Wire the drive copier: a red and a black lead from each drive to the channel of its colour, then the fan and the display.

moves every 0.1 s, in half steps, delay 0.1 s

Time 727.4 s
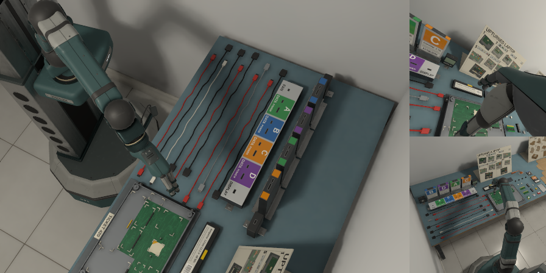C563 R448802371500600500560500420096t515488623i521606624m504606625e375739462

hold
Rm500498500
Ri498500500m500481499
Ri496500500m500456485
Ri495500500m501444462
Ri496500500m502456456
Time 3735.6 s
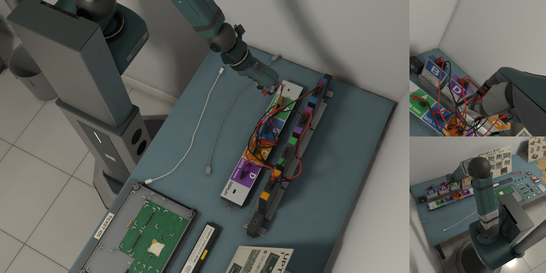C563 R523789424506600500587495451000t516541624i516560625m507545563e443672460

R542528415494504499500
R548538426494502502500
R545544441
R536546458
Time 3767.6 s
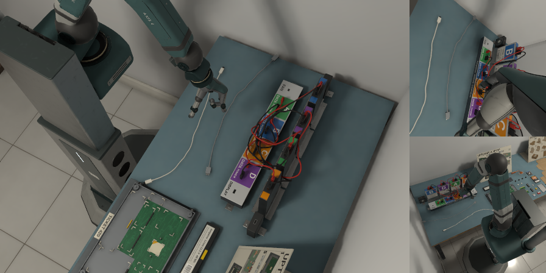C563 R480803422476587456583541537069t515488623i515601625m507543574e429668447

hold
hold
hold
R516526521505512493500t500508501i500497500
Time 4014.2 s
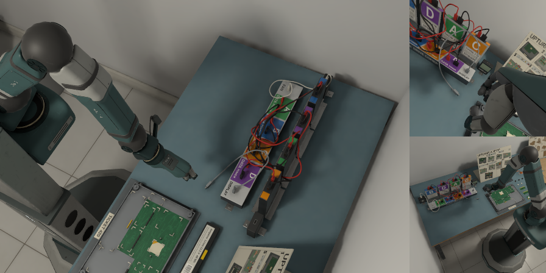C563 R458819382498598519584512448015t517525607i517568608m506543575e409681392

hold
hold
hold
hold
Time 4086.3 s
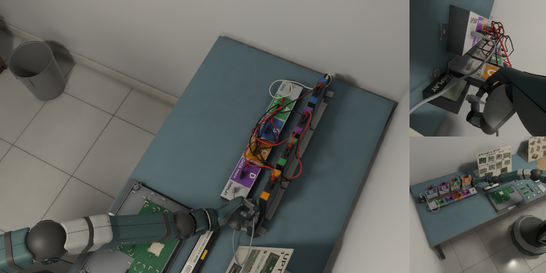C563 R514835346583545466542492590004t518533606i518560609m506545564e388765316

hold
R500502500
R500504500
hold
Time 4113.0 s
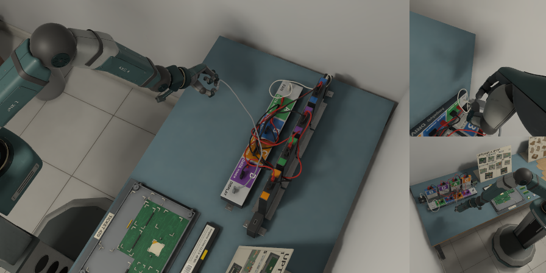C563 R487814448572565476522512597004t518533607i518559609m506545562e401701408

hold
hold
hold
hold
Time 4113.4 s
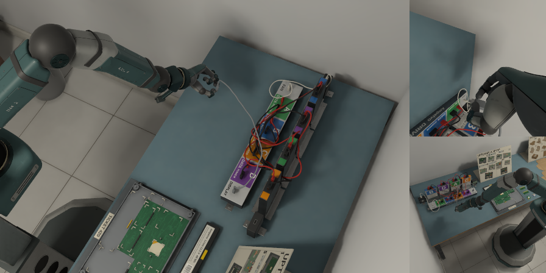C563 R487814448572565476522512597004t518533607i518559609m506545562e401701408

R493496485501502502500
R486494468500504503500
R478492451498506504500
R471490439499510506500
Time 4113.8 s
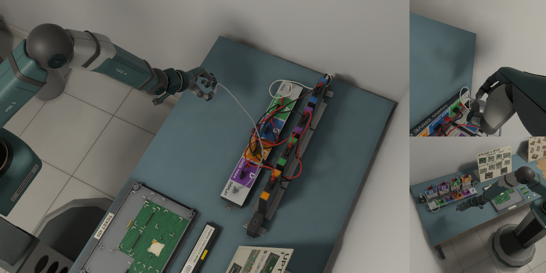C563 R484813442571566473524513596004t518533607i518559609m506545562e400698406

R463490425500512507500
R457490412499514508500
R454490404498514507500t501507496i501493496
R455492401498514507500t501509495i502492495
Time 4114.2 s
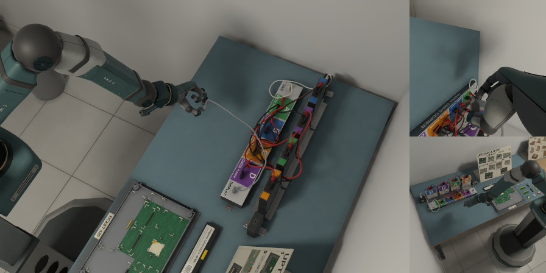C563 R474811424564569467533514593004t518533607i518559609m506545562e396690398

R456496403497516510500t501510495i502490495
R456500403497518510500t501511494i502489494
R455504401499518508500t501512493i502488493
R455506401498518507500t501514492i502487492
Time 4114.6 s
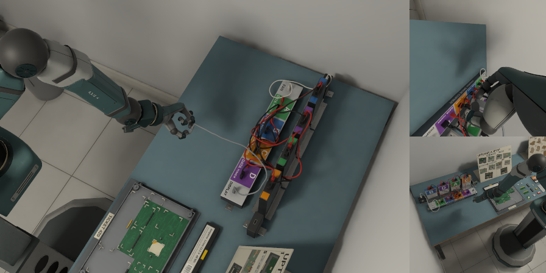C563 R464811404556572459543517589004t518533607i518559609m506545562e393684390

R456508403498518507500
R456510403496518508500
R453512403496518508500
R455512408496518508500
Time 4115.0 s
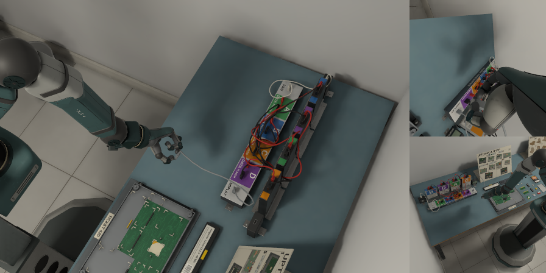C563 R454813384546574451553522582004t518533607i518559609m506545562e392681381

R472508441
R492504476498504501500
R501500494t501512493i503489493
Rt500508496i502492496
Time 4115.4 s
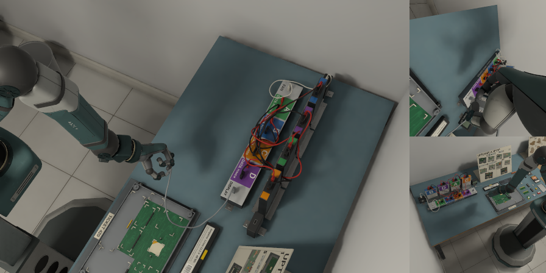C563 R450814377542574448556524579004t519533607i518559609m506545562e392681378

Rt500506497i501494497
hold
hold
hold
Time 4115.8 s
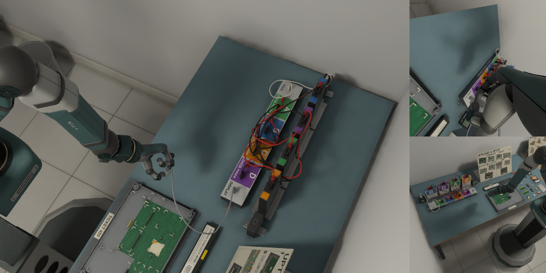C563 R450814377542574448556524579004t518533607i519559609m506545562e392680378

B505500500
B515500500
B527500500
B538500501
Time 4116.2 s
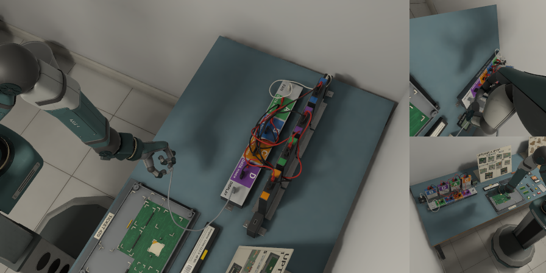C563 R452814381542574448556523579004t518533607i518559609m506545562e395680383

B548500501
B555500501
B561500500
B565500500
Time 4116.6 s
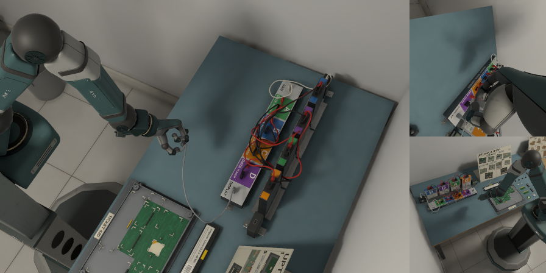C563 R463814402542574448556524579004t518533607i518559609m506545562e406680403

B567500500
B566500501
B563500501
B558500500
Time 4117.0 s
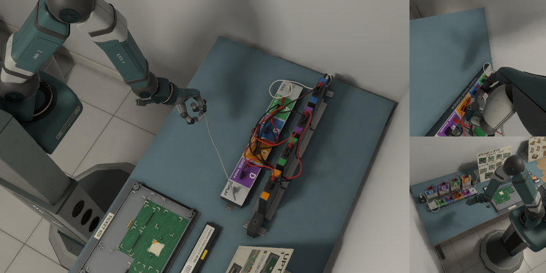C563 R476814427542574448556524579004t518533607i518559609m506545562e419680428

R499500498 B552500500
B544500500
B533500501
B521500500
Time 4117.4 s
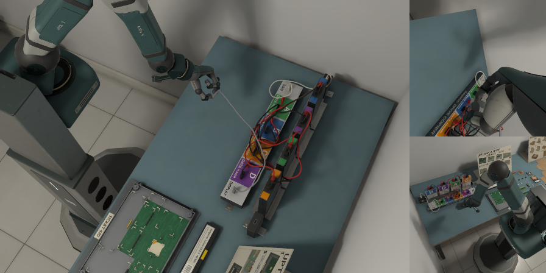C563 R486814444542574448556524579004t518533607i518559609m506545562e428681445

B510500500
hold
hold
hold
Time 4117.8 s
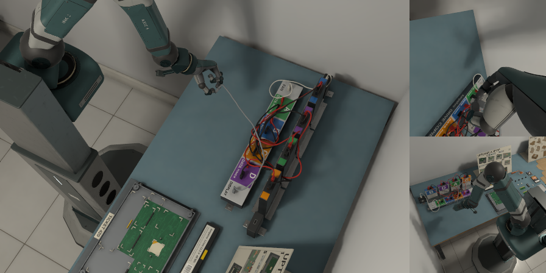C563 R486814446542574448556524579004t518533607i518559609m506545562e429681447

hold
R493510490500502507500
R485520477499506516500
R477530463498508524500
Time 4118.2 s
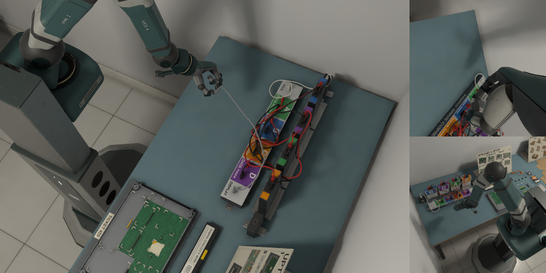C563 R485816444537576447556527578004t518533607i518559609m506545562e430681446

R470538455497510530500
R466544448498510534500
R462546446498508537500t500507496i501492495
R463546445498508537500t501509496i502491495
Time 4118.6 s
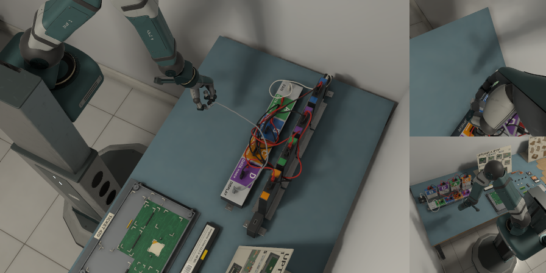C563 R477826433514581444553542574004t518533607i518559609m506545562e433684441

R462548443499508538500t501510495i502490494
R461548442499504538500t501511494i502488493
R464544447499498536500t501513493i502487492
R477526467500498523500
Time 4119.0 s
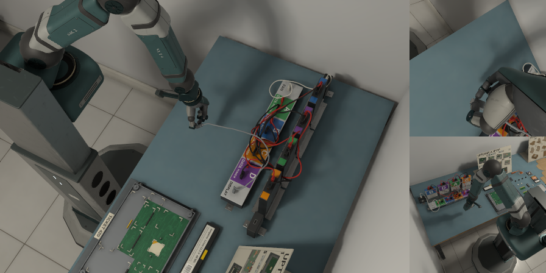C563 R468836422490581443541556572004t519533607i518559609m506545562e439692433

R490508487
R497500500500500500500t501511494i499489493
Rt501507496i497492495
Rt501506497i497494496
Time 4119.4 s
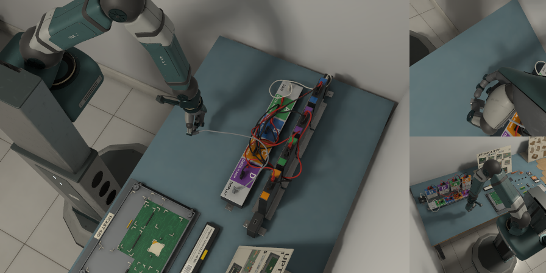C563 R466837421488581443539557572004t518533607i520559609m506545562e440693432

Rt502506497
R494502492500496507500
R481504479502490519500
R473506471505486529500
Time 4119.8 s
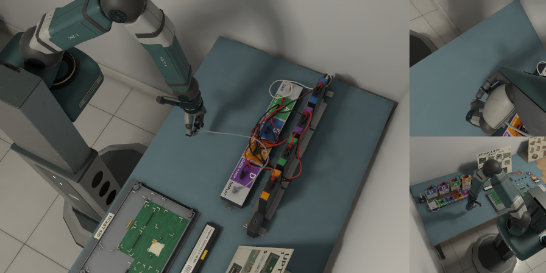C563 R464837419485581443533559574004t519533607i518559609m506545562e440694430

R469508469507484532500
R467508470509482531500t500507496
R468508471510480530500
R469510473512478529500t500508496i502492496
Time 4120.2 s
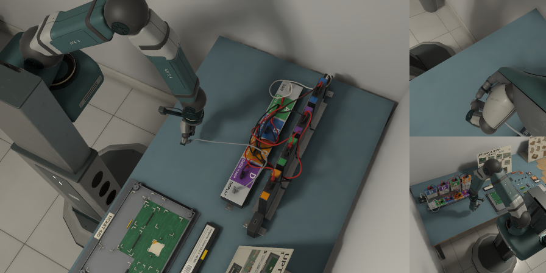C563 R457839412474579445509559580004t519533607i518559609m506545562e442698424

R471512472515478526500t500507496i502493496
R472512473518480527500t500508496i502492496
R471514475519482525500t500510495i501491495
R471514475521482524500t500511495i501489494
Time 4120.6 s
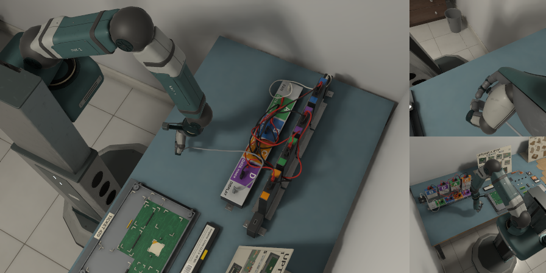C563 R451842406467580450485548586004t519533607i519559609m506545562e444705418

R471516475523482523500t500510495i501490494
R473518475526482521500t501511494i502489494
R475518477527482519500t500508496i501492496
R475516477528484517500
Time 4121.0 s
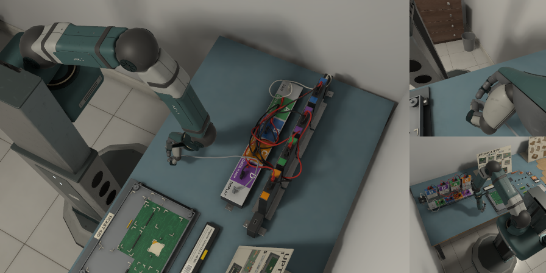C563 R444845400460583460467527590004t519533607i518559609m506545562e446715410

R476516478528484514500t500506497i501494497
R478522481528484511500
R481532485526486508500
R486540488520490507500
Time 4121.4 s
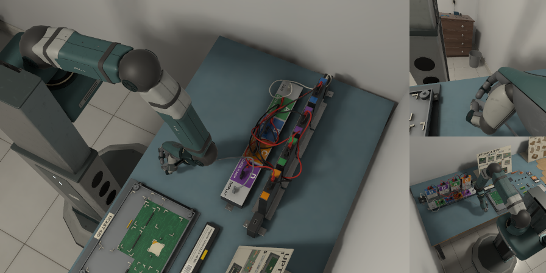C563 R439851396457586474456505590004t519533607i518559609m506545562e446725403

R494540495
R498530501
R500516503
hold
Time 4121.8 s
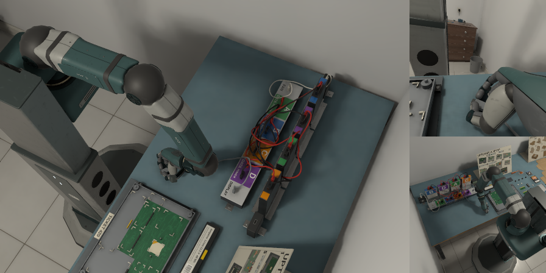C563 R438857396455587477454500589004t519533607i518559609m506545562e446732401

Rt500507496i501493496
Rt500509496i502492496
Rt500505498i501495498
R502500499t500501500i500499500
Rt500498500i499502500
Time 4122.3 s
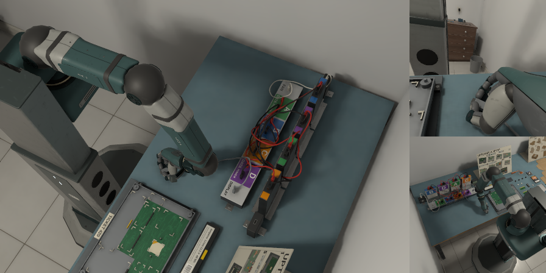C563 R438857396456587477454500589004t519533607i519559609m506545562e446732401

Rt500495502i499504500
Rt499492500i499510499m500499502
Rt499495500i499508499m500499506
Rt499498499
